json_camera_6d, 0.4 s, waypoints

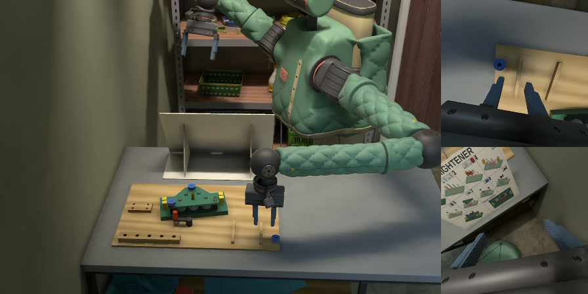R -84 -347 2091, -16 98 14, -91 -20 35, 110. L 131 221 1673, 2 85 53, -99 -7 15, 39. Base. Camera 1140, -2 -85 -53
{"right": {"position": [-0.084, -0.347, 2.091], "rotation": [-0.373, 0.076, -0.925, -0.914, -0.202, 0.352], "gripper": 0.110}, "left": {"position": [0.131, 0.221, 1.673], "rotation": [-0.166, 0.526, -0.834, -0.986, -0.067, 0.154], "gripper": 0.039}, "base": [0.000, 0.000, 0.000]}

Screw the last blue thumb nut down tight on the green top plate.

{"right": {"position": [-0.085, -0.346, 2.092], "rotation": [-0.373, 0.076, -0.925, -0.914, -0.202, 0.352], "gripper": 0.110}, "left": {"position": [0.163, 0.247, 1.660], "rotation": [0.439, 0.467, -0.767, -0.898, 0.250, -0.362], "gripper": 0.039}, "base": [0.000, 0.000, 0.000]}
